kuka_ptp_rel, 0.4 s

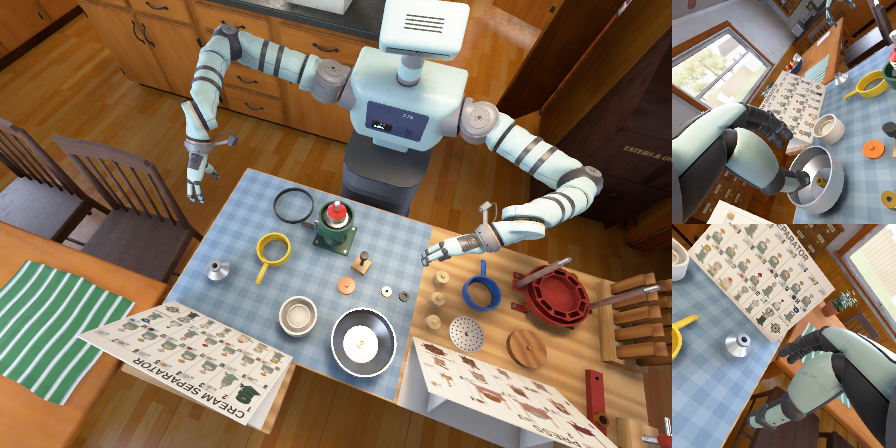R joints 101 105 -87 104 107 -63 45, 525 -437 261, -1 0 -100, 100 -4 -1, 70, tips 13 -3 104, 20 79 107, 5 80 105. L joints 68 82 -38 108 123 -55 1, 538 199 301, 20 -27 -94, -55 76 -34, 39, tips 12 -14 104, 21 -65 105, 6 -65 105. Torso joints 189. Base. Camera 870 41 970, -45 -13 -88, -33 94 3

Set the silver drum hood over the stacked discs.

R: PTP_REL {A1 -4.70, A2 -14.68, A3 -1.80, A4 -10.58, A5 -12.07, A6 3.73, A7 14.03}
R: GRIP(51.9)
R: SET_thumb({thumb_x 0.0, thumb_y 4.5, thumb_z 0.1})
R: SET_index({index_x -0.1, index_y -4.3, index_z 0.1})
R: SET_middle({middle_x -0.1, middle_y -5.6, middle_z 0.0})
L: PTP_REL {A1 -0.06, A2 0.23, A3 0.10, A4 0.30, A5 0.00, A6 0.12, A7 0.10}
L: GRIP(39.3)
